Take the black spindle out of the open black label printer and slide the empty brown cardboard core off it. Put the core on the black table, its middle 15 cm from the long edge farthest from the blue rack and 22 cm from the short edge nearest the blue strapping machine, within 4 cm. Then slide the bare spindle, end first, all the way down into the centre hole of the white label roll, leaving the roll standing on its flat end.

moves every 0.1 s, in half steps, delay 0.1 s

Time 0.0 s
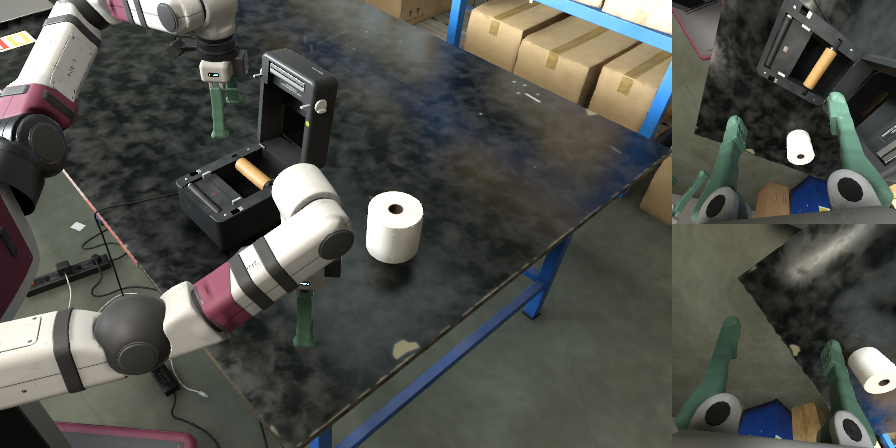C544 R493666378500600500509500600100e448629342 L453645470500600500508500600100e396601491

hold
R500494500 L500494500e500496500
R500482500e500482500 L500482500e500482500
R500466500e500468500 L500466500e500468500
R498454499e500456500 L498454499e504466502
R498448499e500452500 L498450499e507472504
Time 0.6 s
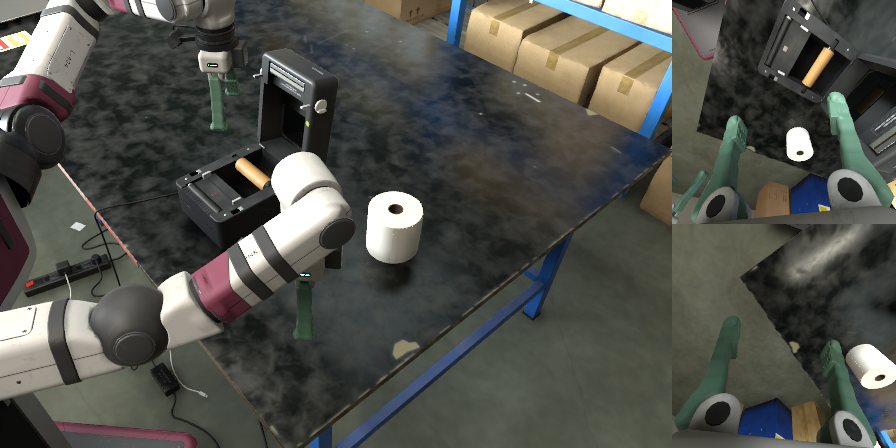C544 R493659378500600500509500600100e448622342 L453638470500600500508500600100e396595491

R500454500e500454500 L501454498e505470503
R500460500e500458500 L500458500e502462501
R500460500e500460500 L500460500e500462500
R500464500e500464500 L500464500e500460500
R498474499e500474500 L500474500e493448496
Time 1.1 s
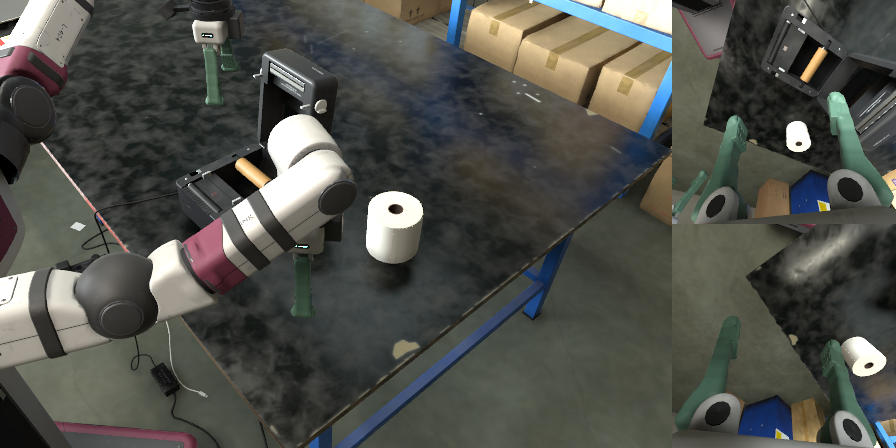C544 R493647378500600500509500600100e448610342 L453626470500600500508500600100e397585491

hold
hold
hold
hold
hold
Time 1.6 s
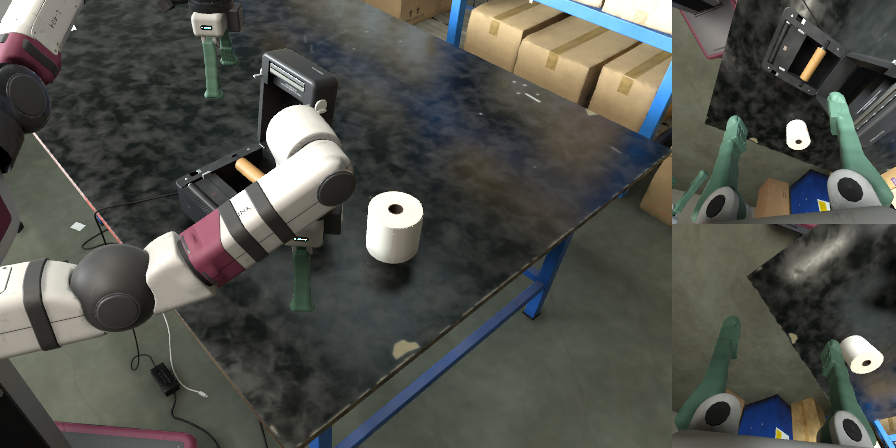C544 R493646378500600500509500600100e448609342 L454625470500600500508500600100e396581491

L498504499497494501460
L496512503494486504500
R501500498 L498524508489476508500
L499532511486468511500
L499538515485462512500
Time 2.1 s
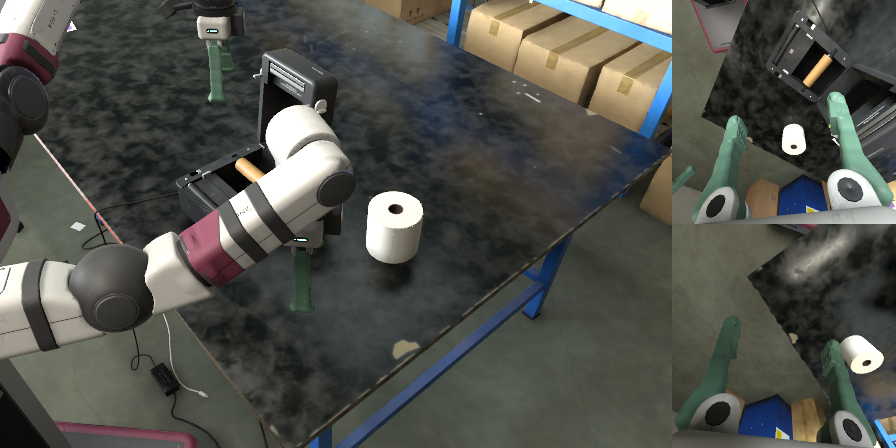C544 R493646377500600500509500600100e448609342 L453630471495600492491508599094e395580490

L498540517485458512500
L499540515486456511500
L499538515486456511500
L501536516486458511500
L503538517485458508500
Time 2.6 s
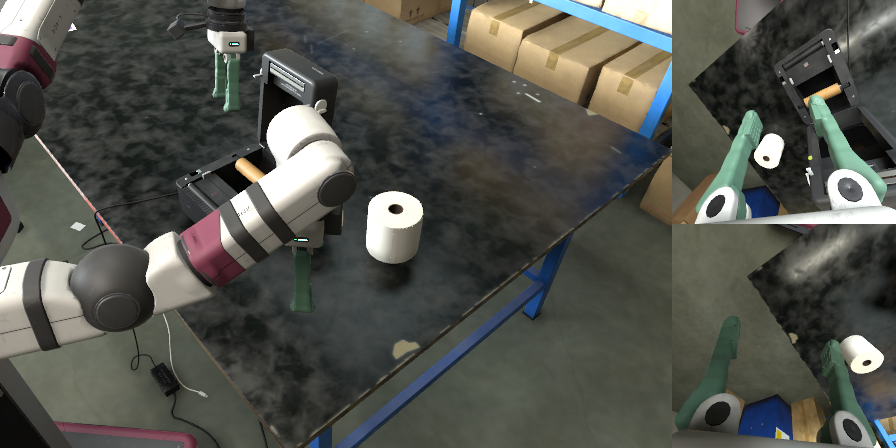C544 R493646378500600500509500600100e448609342 L453641476491596473450519585060e396583491

L502540519485456508500
L500538518485456508500
L501538516485458508500
L501538516485458508500
L501538516483458507500
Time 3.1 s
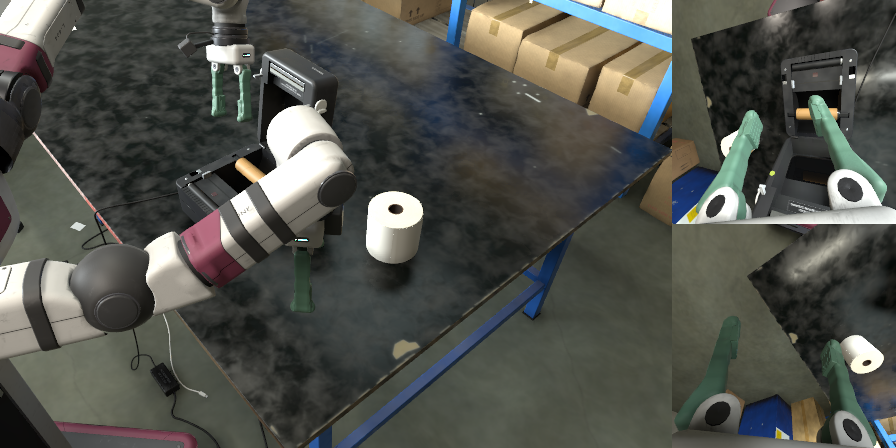C544 R493646378500600500509500600100e448609342 L453652481499590456419525553060e395587493

L503538517483458507500
L503536517483456507500
L503536517483456507500
L503536517483458507500
L503536517483458507500
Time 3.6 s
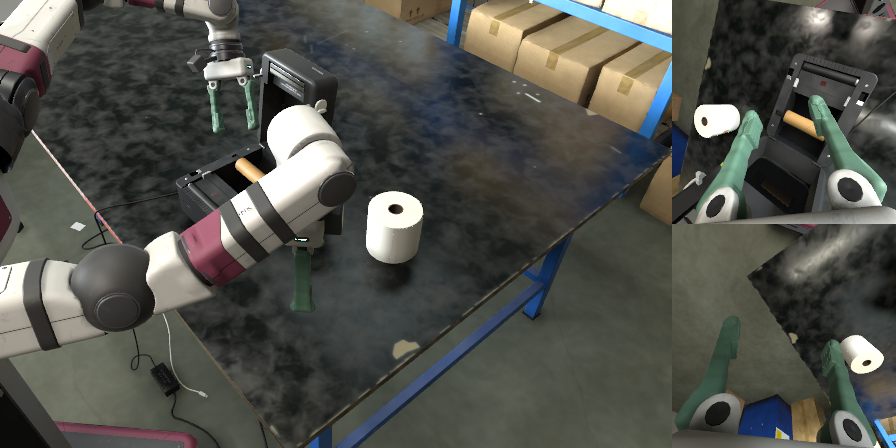C544 R493646378500600500509500600100e448609342 L454663486514581444404524511060e392596495

L503538517483458507500
L503538517483458507500
L504536518483458507500
L504536518482458509500
L504536518482458509500
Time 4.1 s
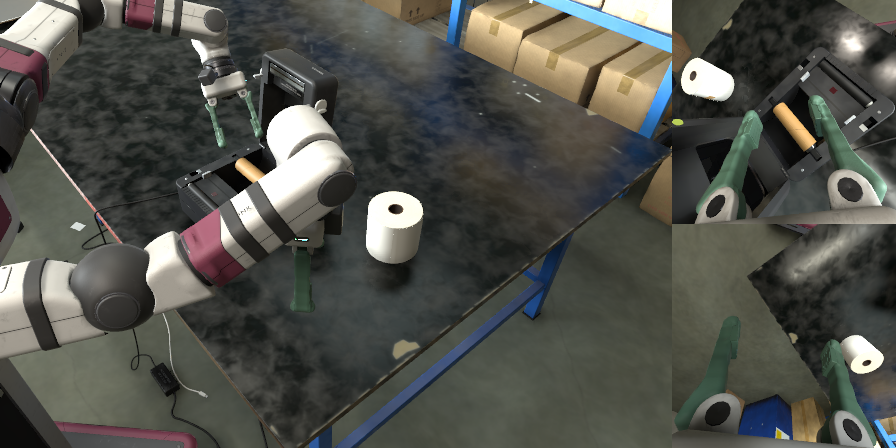C544 R493646378500600500509500600100e448609342 L455673491532573439406515468060e388607497

L504536520482458509500
L502536519484460510500
L502534519485462508500
L500524513488472505500
L499514506494484504500
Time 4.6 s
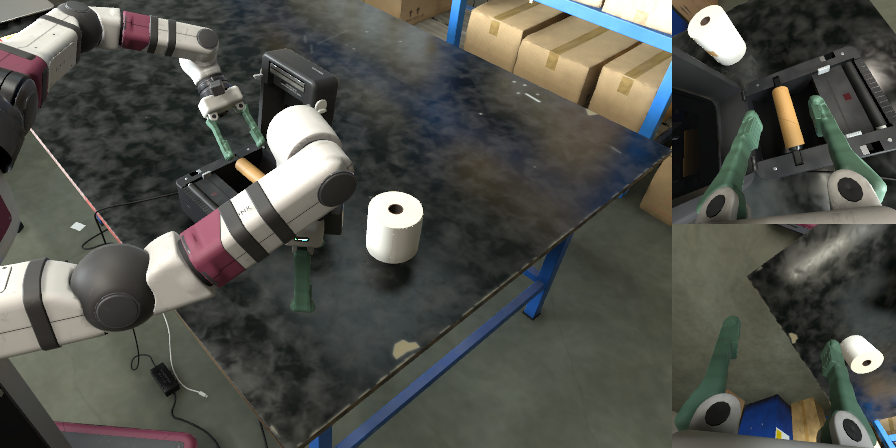C544 R493646378500600500509500600100e448609342 L455682496548566443423501436060e385615497

L499506502
L500502500499498502500
hold
hold
hold
L502506496501500498488
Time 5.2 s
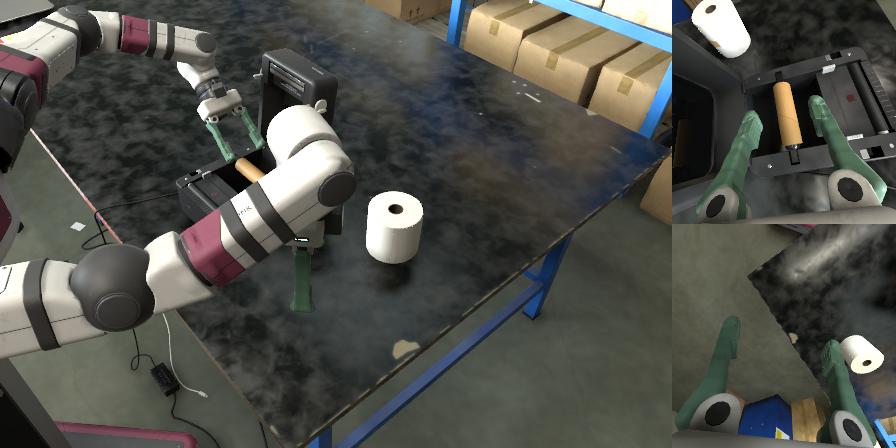C544 R493646378500600500509500600100e448609342 L455683496549566444425499434060e384616497

L505516494
L513530488
L516542486
L517546484
L515544483
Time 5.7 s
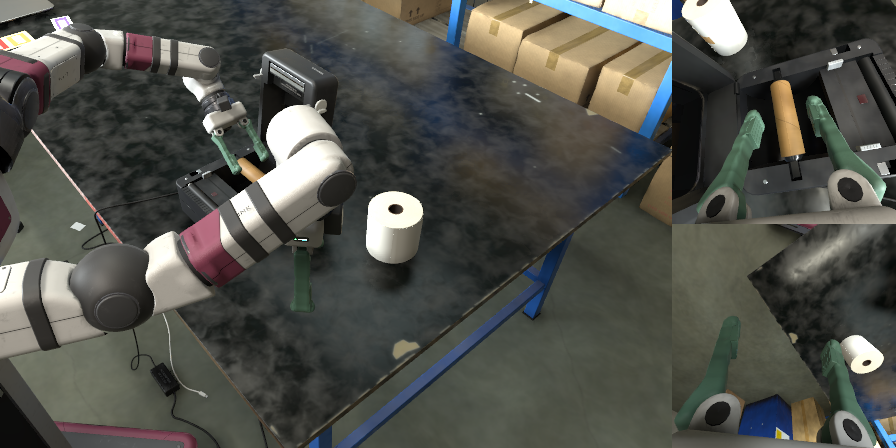C544 R493646378500600500509500600100e448609342 L459692493550566443425500434048e385627495

L512534486502498501500
L507520490
L503508495
L500502500
hold
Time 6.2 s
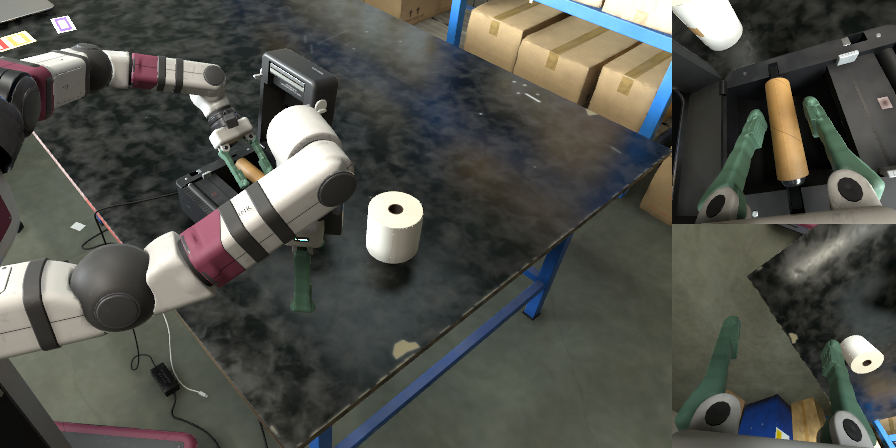C544 R493646378500600500509500600100e448609342 L461697491550566444425500433048e386632493

hold
R500500500500500500460 L500500500500500500478
R500500500500500500460
R500500500500500500460
hold
R500498500500500500460
R500498500500500500460
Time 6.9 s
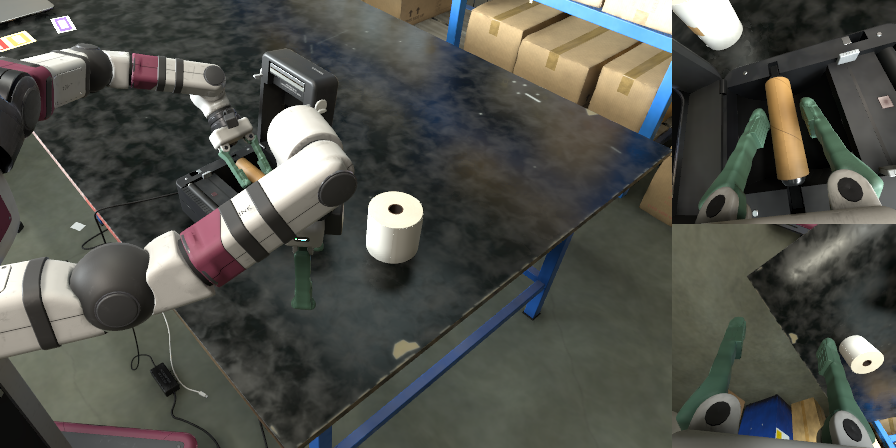C544 R493646378500600500509500600080e448609342 L461697491550566444425500433033e386632493

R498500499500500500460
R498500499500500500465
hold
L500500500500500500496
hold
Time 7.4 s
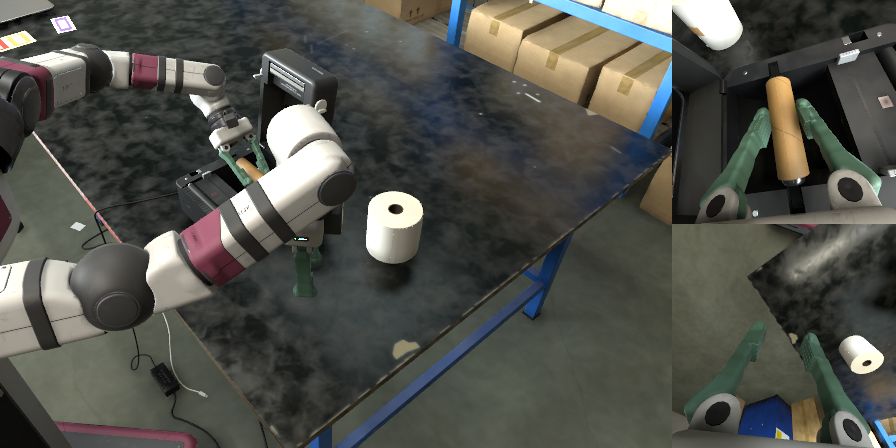C544 R493646378500600500509500600036e448609342 L461697491550566444425500433030e386632493

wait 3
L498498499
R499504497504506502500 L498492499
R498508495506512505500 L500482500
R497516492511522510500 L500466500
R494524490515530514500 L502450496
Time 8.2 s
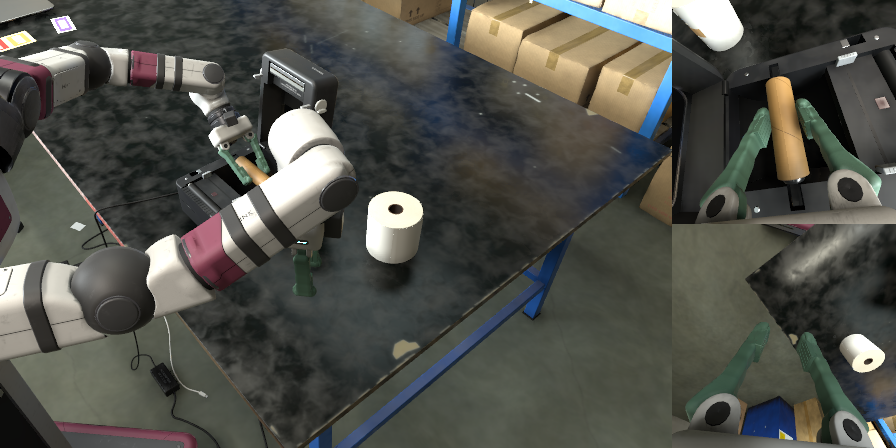C544 R493647377497600503515497599036e448610340 L460695491550566444426500433030e385628494

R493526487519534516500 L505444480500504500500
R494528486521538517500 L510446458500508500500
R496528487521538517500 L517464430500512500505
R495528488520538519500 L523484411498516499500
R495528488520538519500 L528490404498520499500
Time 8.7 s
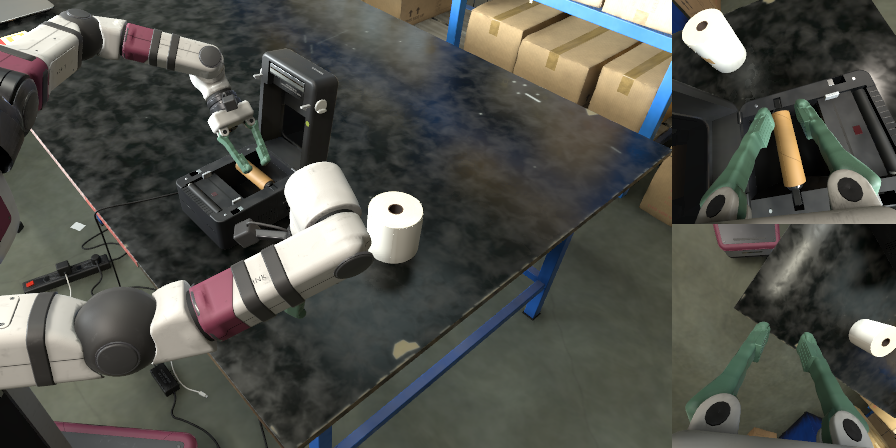C544 R491654374486596524549486586036e449619332 L463683480545567441421500439026e386619496

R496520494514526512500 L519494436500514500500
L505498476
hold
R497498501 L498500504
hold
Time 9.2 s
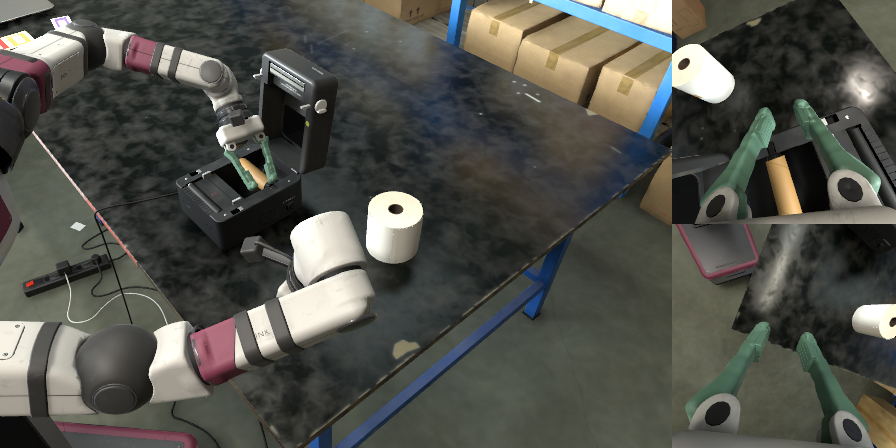C544 R490658373484593534563483576036e448624329 L467682469541567438416500445026e387622496

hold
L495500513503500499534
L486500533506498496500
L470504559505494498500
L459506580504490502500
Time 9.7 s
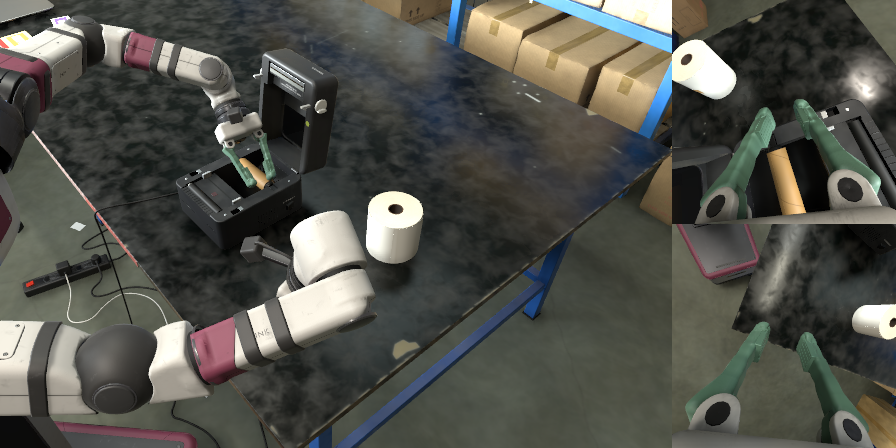C544 R491658373484593534562483576036e448624329 L465682474543568440417503444026e386617497

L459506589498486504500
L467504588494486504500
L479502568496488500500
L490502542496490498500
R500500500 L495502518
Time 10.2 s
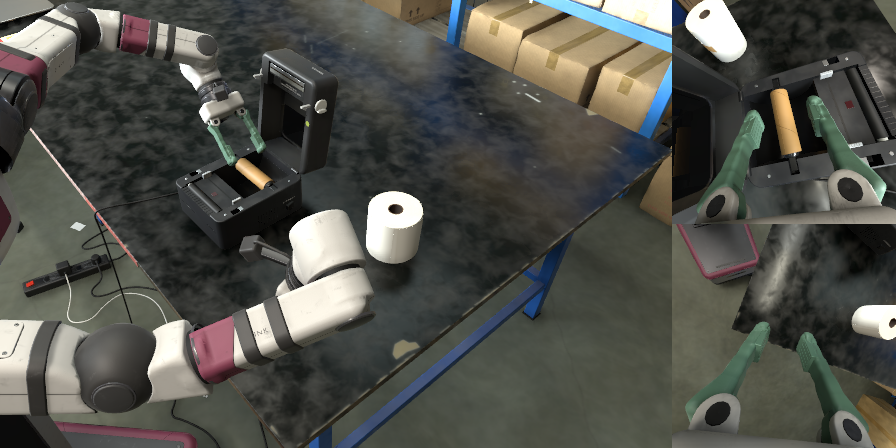C544 R490658373484593534562483576036e448624329 L456683495549567444424500434060e384615497

L498500504
hold
hold
hold
L504506497500500500488
L506516492
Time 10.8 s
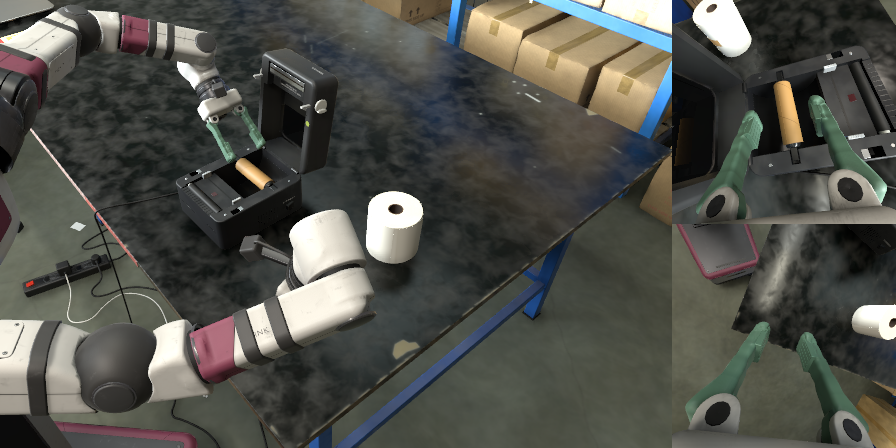C544 R490658373484593534562483576036e448624329 L456683497550567444425500433060e384617497

L511530488
L515542483
L518546482
L515544483
L512534486
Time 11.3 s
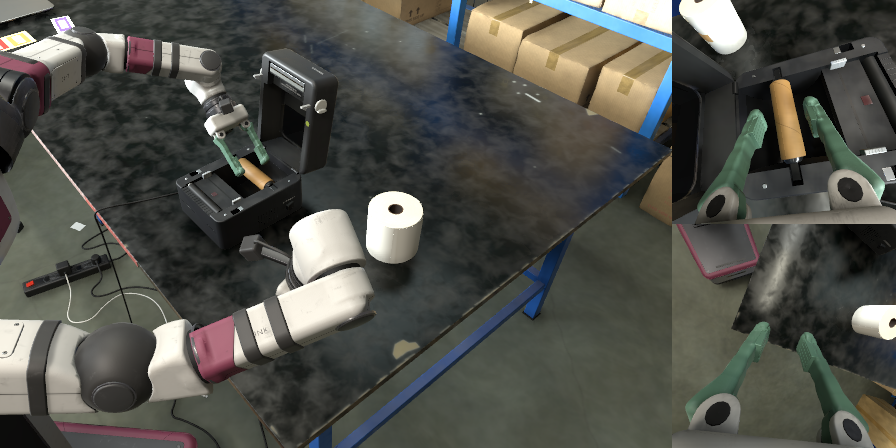C544 R490658373484593534562483576036e448624329 L459693493550566444425500434048e386629494

L507520490
L503508495
hold
L500500500
hold
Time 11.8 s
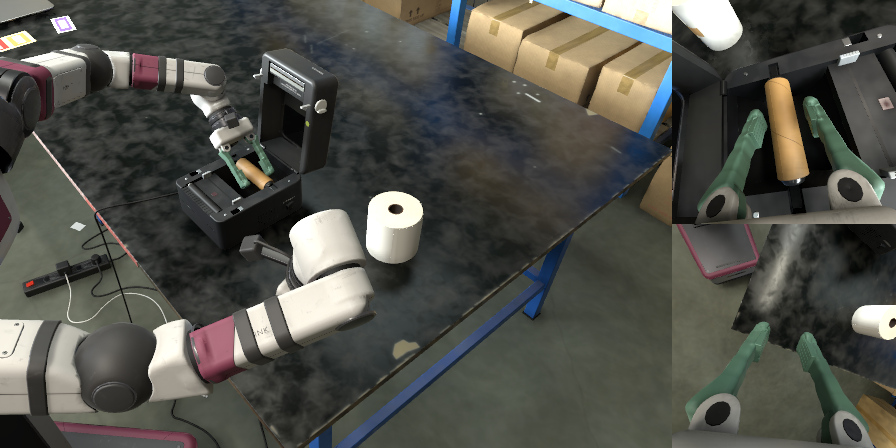C544 R490658373484593534562483576036e448624329 L461697491550567444425500433048e386632493

L500500500500500500478
hold
hold
hold
hold
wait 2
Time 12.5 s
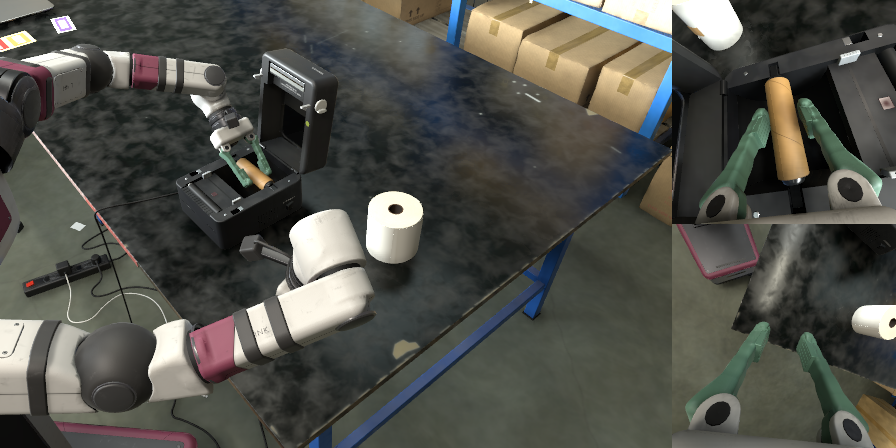C544 R490658373484593534562483576036e448624329 L461697491550566444425500433031e386632493

hold
hold
L500500500500500500496
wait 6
R499504497504506502500 L498492499
R498508495506512505500 L500480500
R497516492511522510500 L499464502
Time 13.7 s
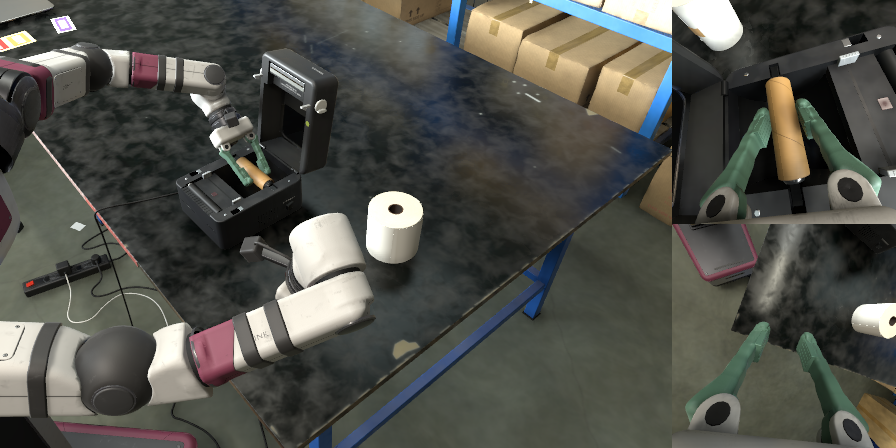C544 R490659373483592537566483573036e448626328 L461695491550567444425500433030e386630494

R496524489517532515500 L499452497
R496528487520536519500 L505444480500502500500
R496528487520538519500 L512446459500506500500
R495528488521540517500 L517464430500512500500
R497528487521540517500 L523484411498518499500
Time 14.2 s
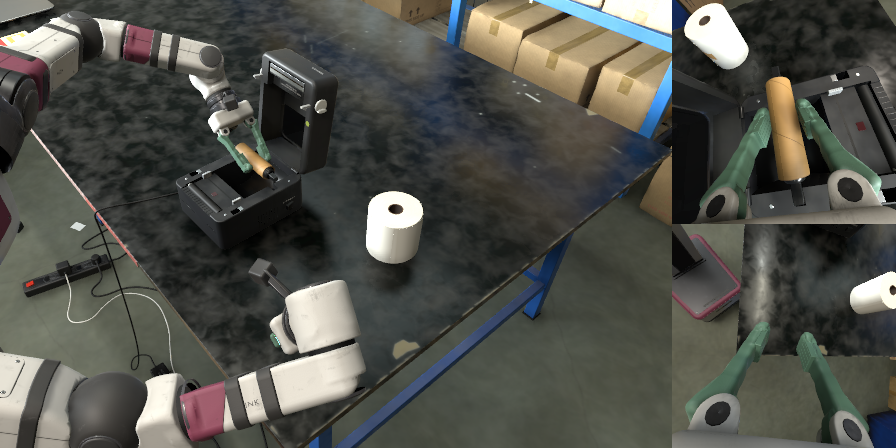C544 R489666370486581557589485543036e443638320 L463683482547567442422500437030e385618496

R497528487520538519500 L526490403499520497500
R497528487520538519500 L526492403501520498500
R497526487521536517500 L526492403500520500500
R496524489519534516500 L524490403500520500500
R497518492512526511500 L524490403500520500500
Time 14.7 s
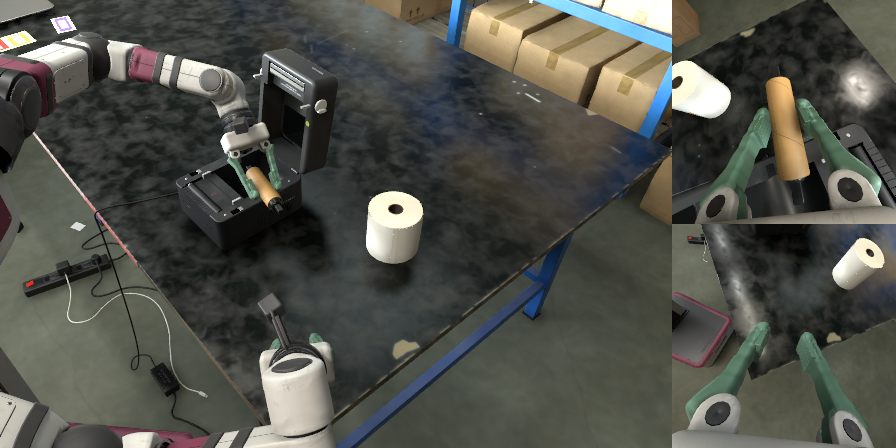C544 R489673366497567574600497507036e434651313 L470681455535567434412500453030e390631493

R498512495508516506500 L526492403500520500500
L525492405500520500500
L526492403500520500500
L524492403498520499500
L524490403500520500500
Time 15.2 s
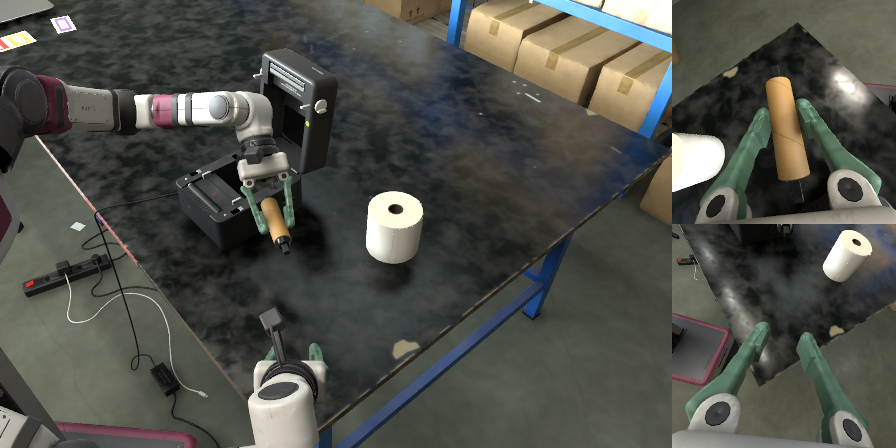C544 R489675366500564577600500500036e432654312 L478679429521566428404500471030e405653477

L524490403500520500500
L524492403500520500500
L524492404500520500500
L523490406501520498500
L522490412501518498500
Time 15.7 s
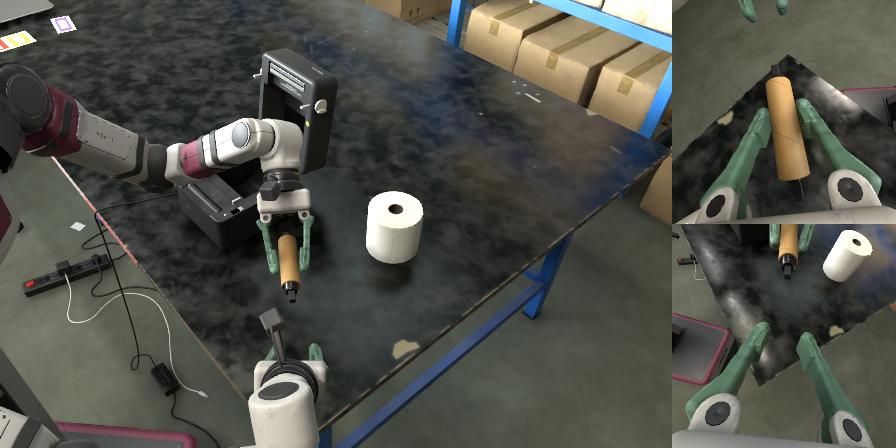C544 R489675366500564577600500500036e432654312 L485677402507566425400500491030e424663451

L518492424500516500500
L513494448500512500500
L508496471
L503498486500502500500
hold
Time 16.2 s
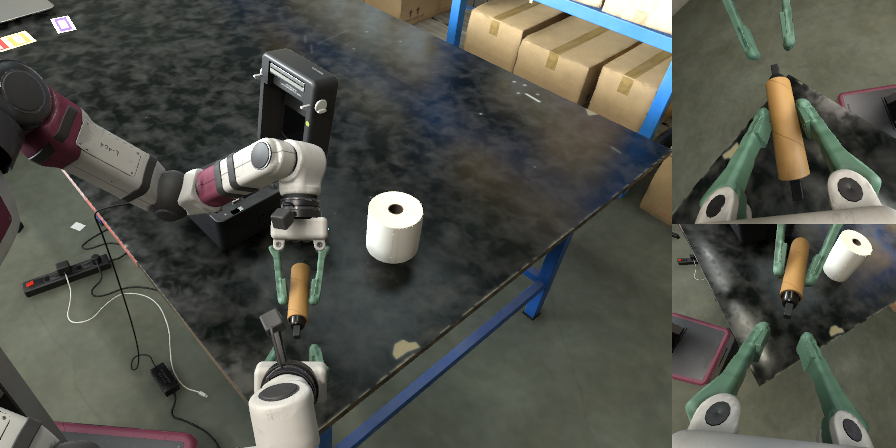C544 R489675365500564577600500500036e432654312 L488675389500566425400500500030e431662437

hold
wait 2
R501502503500500500491
R500502509
R499504520
R498508526500502500500
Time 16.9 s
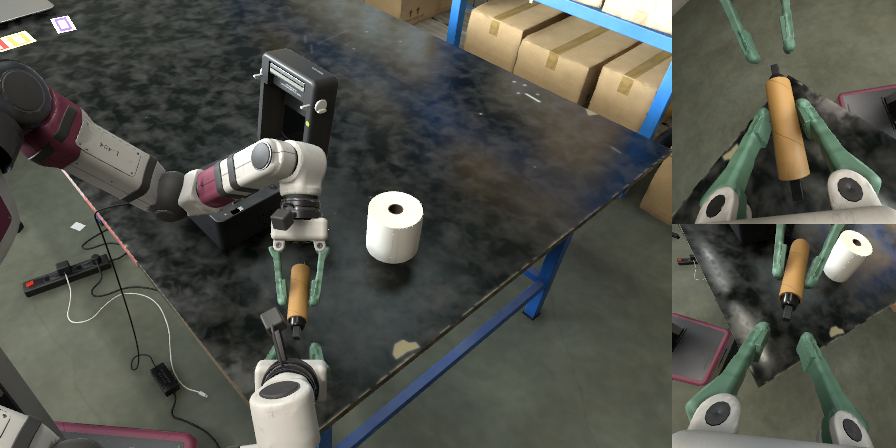C544 R489675367500564577600500500036e432654313 L488675389500566425400500500030e431662437

R499510529
R500508527
R498504521
R498502513
hold
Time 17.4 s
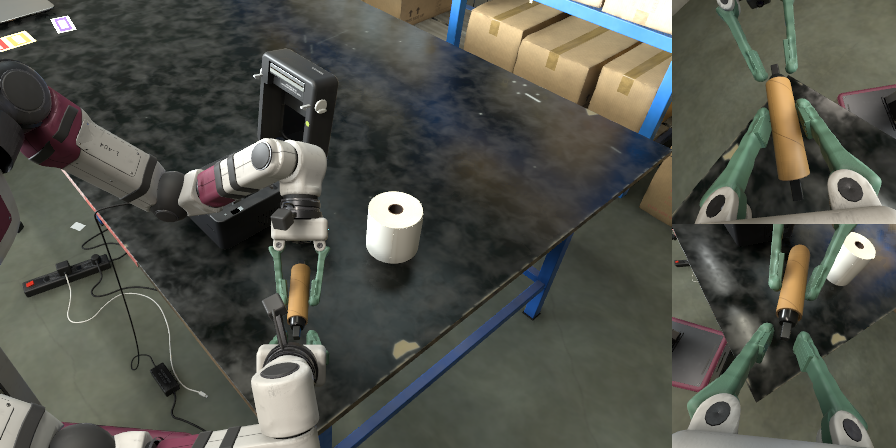C544 R488677374501564577600500499027e431655318 L488675389500566425400500500030e431662437

hold
R500500500
hold
R500500500500500500473
hold
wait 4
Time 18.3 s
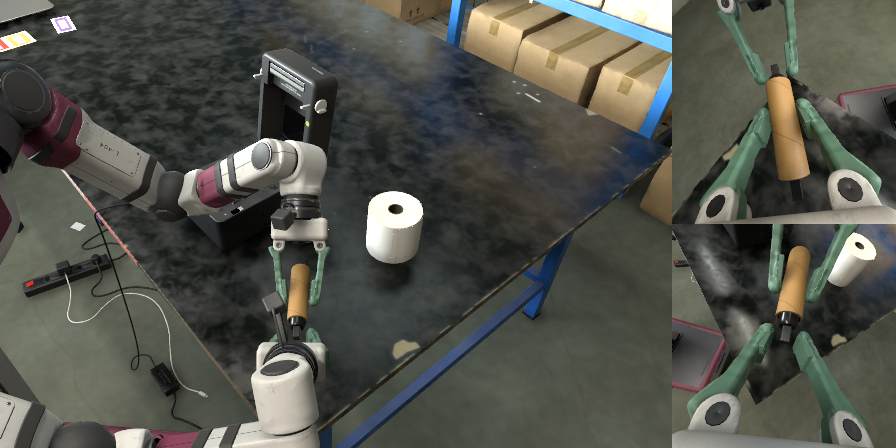C544 R488677374501564577600500499021e431655318 L488675389500566425400500500030e431662437

hold
hold
hold
hold
hold
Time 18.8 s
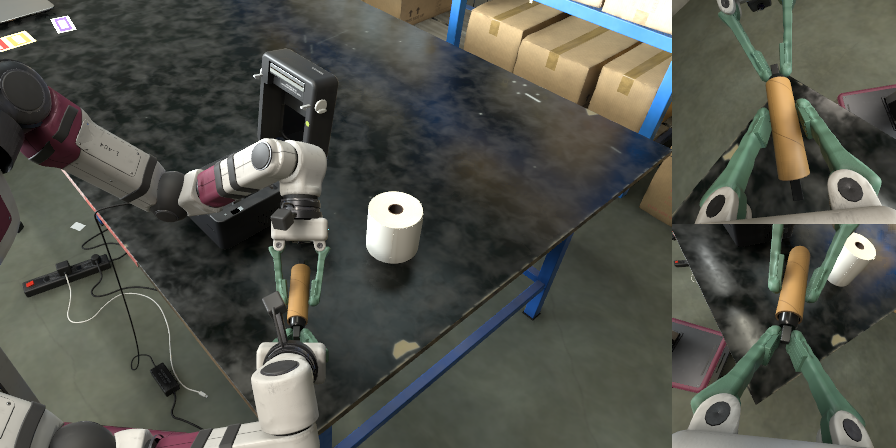C544 R488677374501564577600500499008e431655318 L488675389500566425400500500030e431662437

hold
L501500503
L500500509
L499500520
L500502540
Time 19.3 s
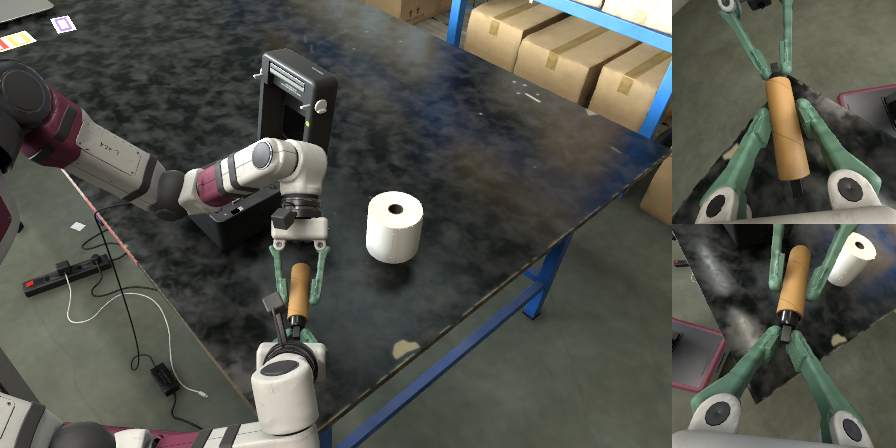C544 R488677374501564577600500499008e431655318 L488675390500566425400500500030e431662439

L502502559
L501502574
L501500583
L501500588
L500502585
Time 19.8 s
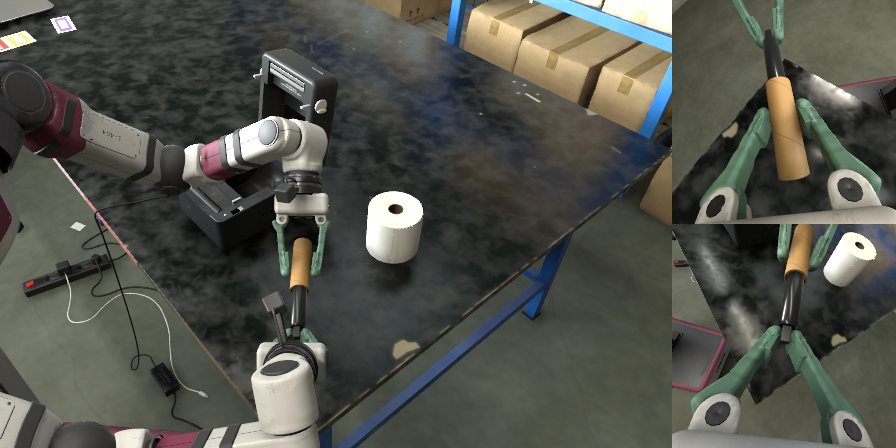C544 R488677374501564577600500499008e432655318 L489676409500566425400500500030e429656456

L494518566500498500500
L486538542500494500500
L477560502500488500500
L471576465503482499500
L467580450503478499500
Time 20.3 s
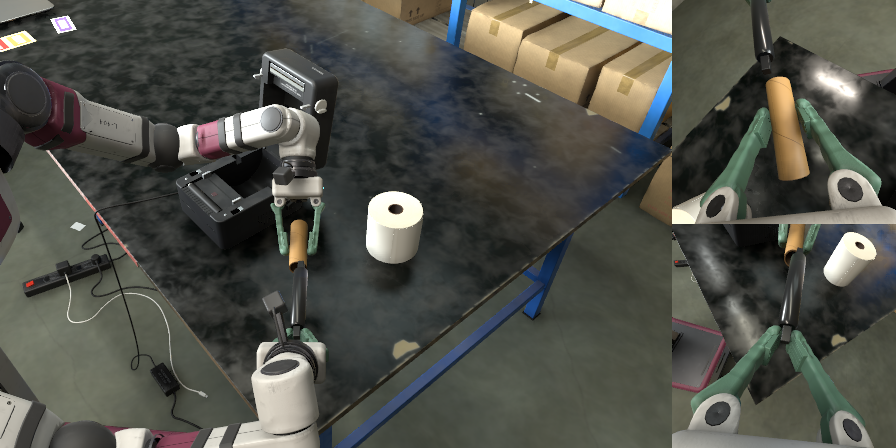C544 R488677374501564577600500499008e432655318 L485686420505566425400500494030e419661460

L470578453500480500500
L477578466500484500500
L486574479500486500500
L494560490
L497544496
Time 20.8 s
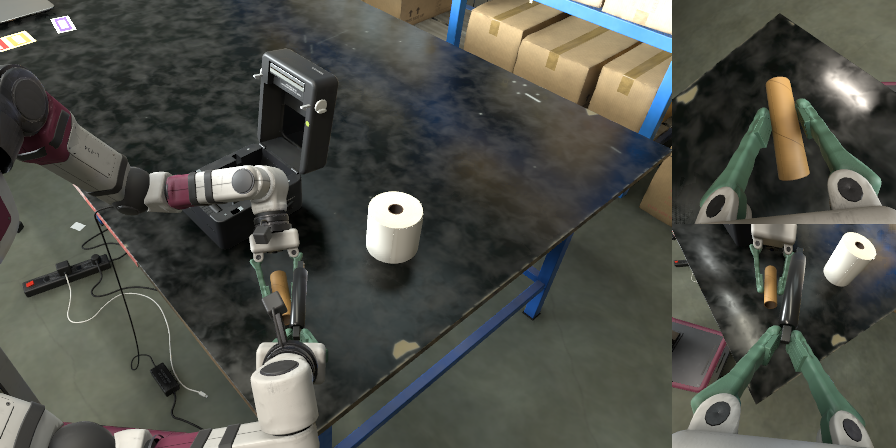C544 R488677374501564577600500499008e431655318 L479707410516566427402500478030e407672448

L498526499
L499514502
hold
hold
L500500500500500500520
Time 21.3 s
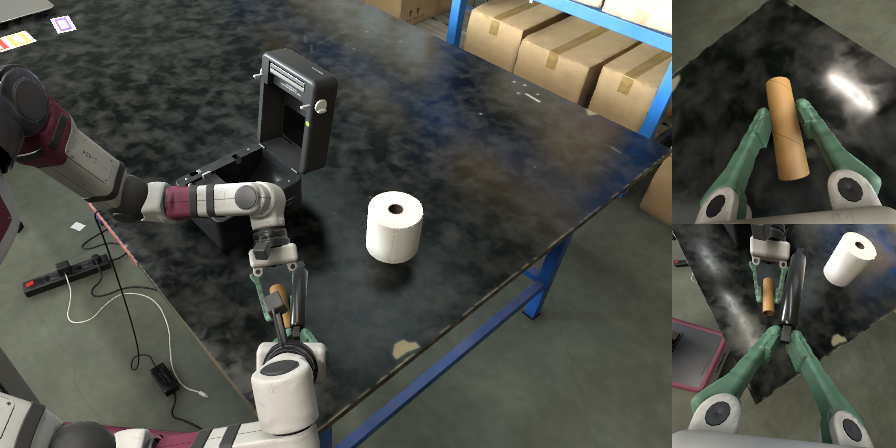C544 R488677374501564577600500499008e432655318 L478713410517567427403500478030e407673447

hold
hold
hold
hold
hold
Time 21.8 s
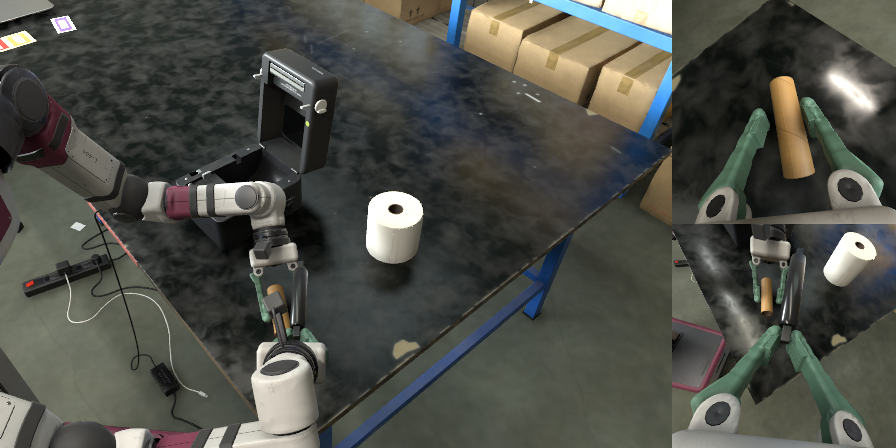C544 R488677374501564577600500499008e432655318 L479713410517566427403500478049e407673447

hold
hold
L498498499
L499490502
L500478504
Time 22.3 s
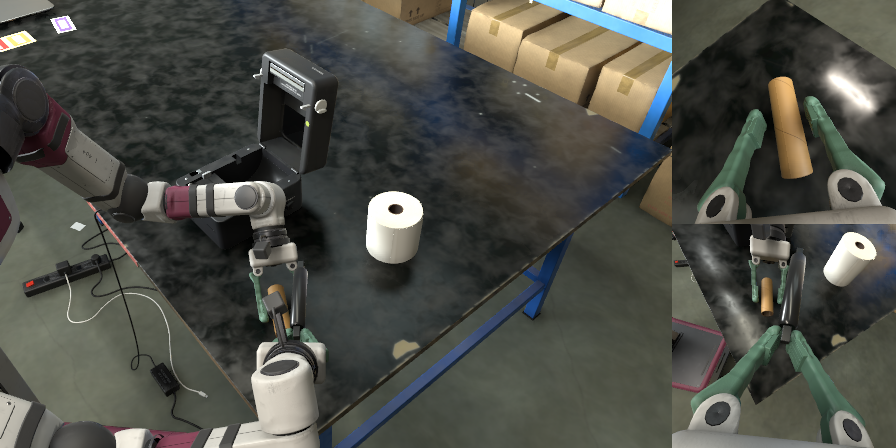C544 R488677374501564577600500499008e432655318 L478712410517566427403500478050e407673447

L498456513
L498436517498502499500
L506422519492508498500
L517414520487514500500
L526410520485516499500
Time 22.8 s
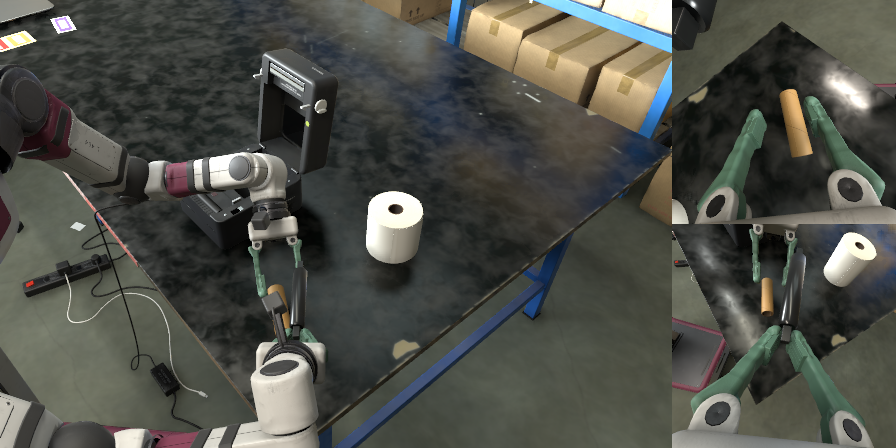C544 R488677374501564577600500499008e432655318 L480694415513563423401500483050e411666459

L533410519483518498500
L533410514483518498500
L531414505483516498500
L522438478485514499500
L512468454489510499500
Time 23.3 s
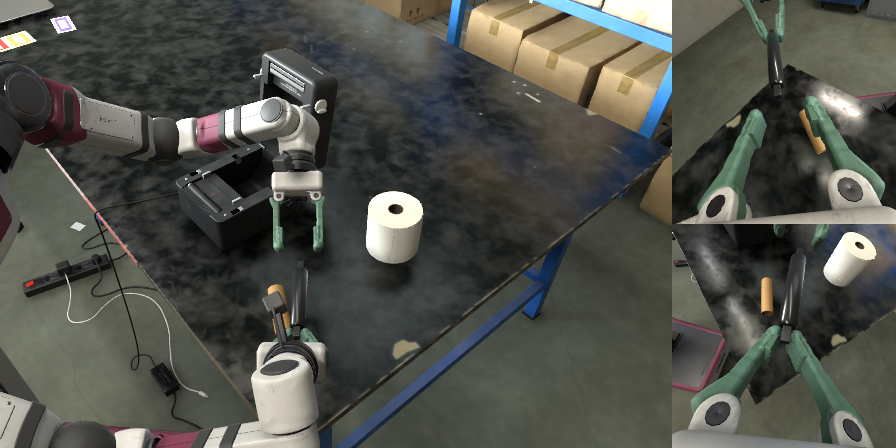C544 R488677374501564577600500499008e432655318 L488672416501550414400500498050e426653464

L506488454
L502498470
L498500486500500500500
hold
hold
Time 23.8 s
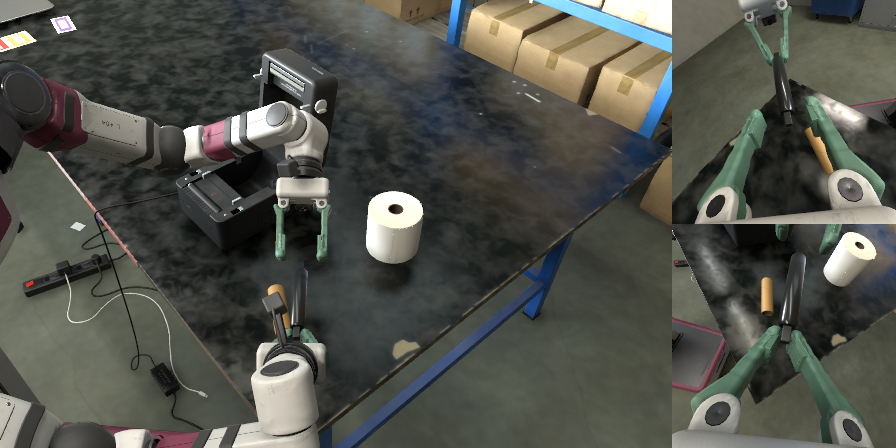C544 R488677374501564577600500499008e431655318 L489670409500549413400500500050e428655460

hold
hold
L500504496500500500490
L500506491
L499510484
L498516477
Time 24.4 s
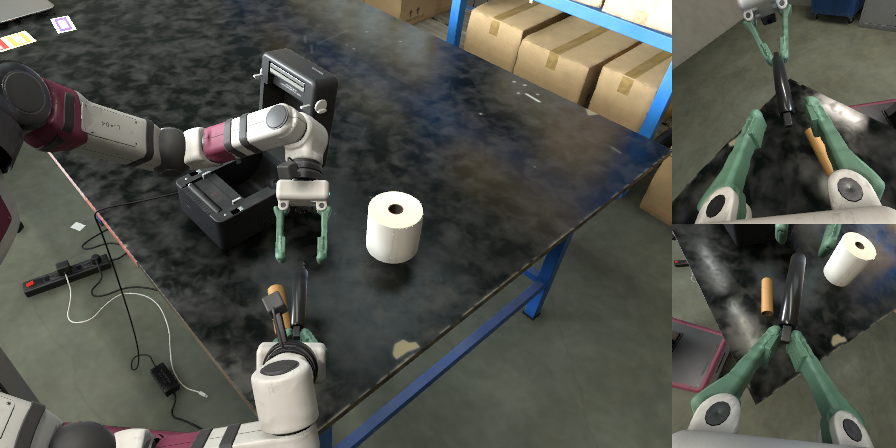C544 R488677374501564577600500499008e432655318 L489671407500549413400500500050e428656458

L497518474
L497516474500498500500
L498512481
L499506488
L500502496
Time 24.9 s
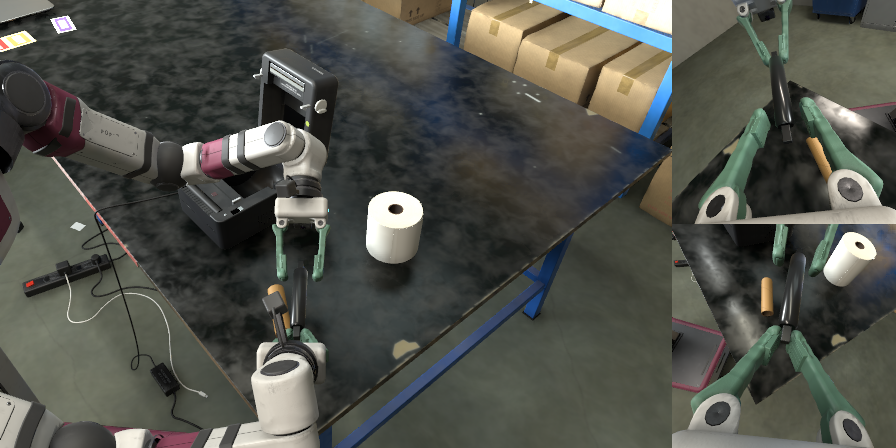C544 R488677374501564577600500499008e432655318 L488675401500548413400500500040e427660453

hold
hold
L500500500500500500460
hold
hold
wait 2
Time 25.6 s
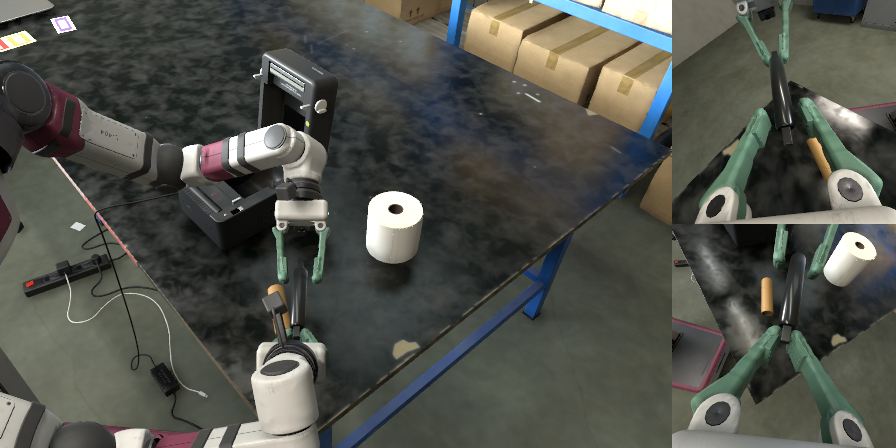C544 R488677374501564577600500499008e432655318 L488676401500548413400500500030e427660453

hold
hold
hold
hold
hold
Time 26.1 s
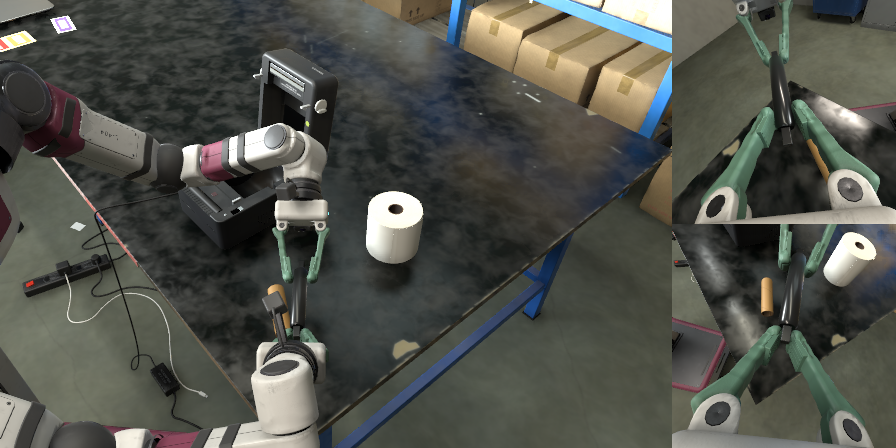C544 R488677374501564577600500499008e431655318 L488676401500548413400500500021e427660453

hold
hold
R500500500500500500528
hold
hold
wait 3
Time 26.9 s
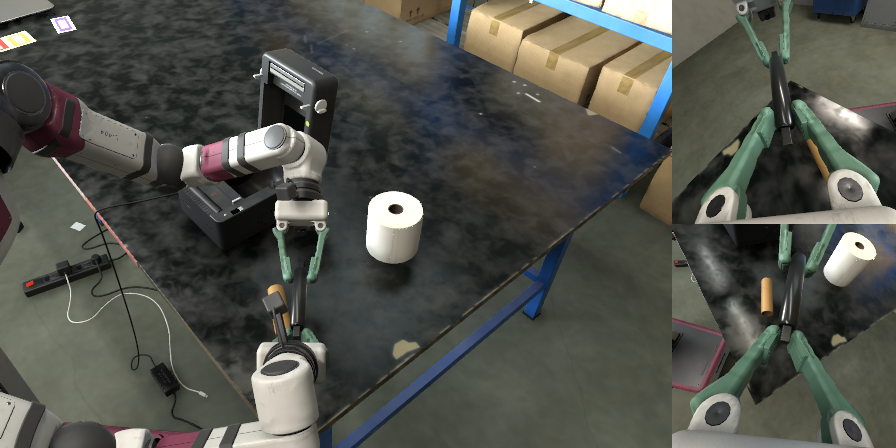C544 R488677374501564577600500499019e432655318 L488676401500549413400500500021e427660453

hold
hold
R500496496 L498496508
R499494488 L498490521
R498488477 L501484543501500498500
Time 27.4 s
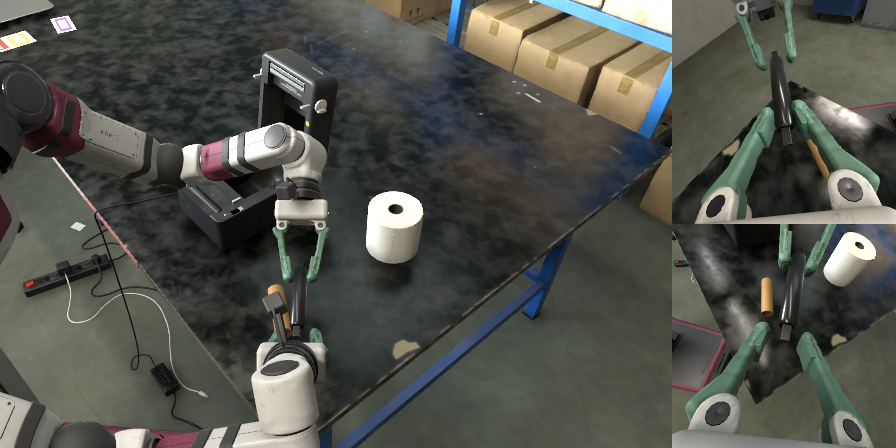C544 R489677373501564577600500499036e432655317 L488675402500549413400500500021e427659455

R497480461 L506476568503502495500
R497476452 L517476573510504485500
R498476450 L530486560521508472500
R499480457 L539494547528510467500
R501484471 L542496541531512464500
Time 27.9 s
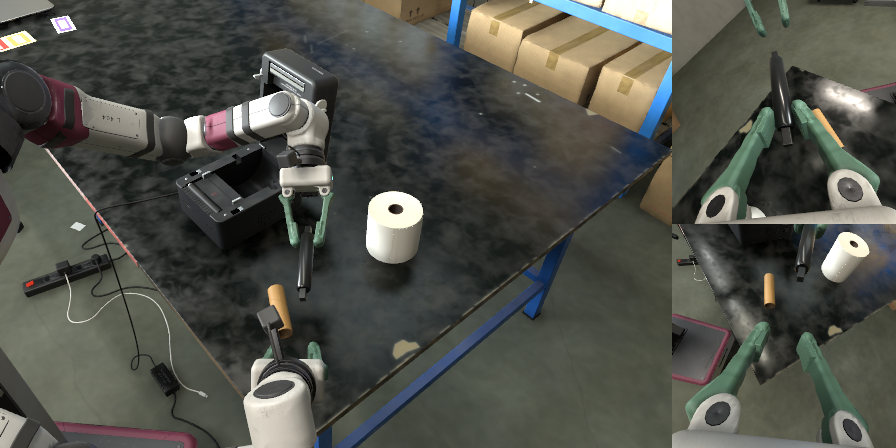C544 R488671362501564577600500499036e432653309 L493670419505558418401515505021e430650463

R501492485 L543492540533512465500
L543488540534512468500
R498500499 L544486538536514469500
L546482534538514470500
L545480531539514472500
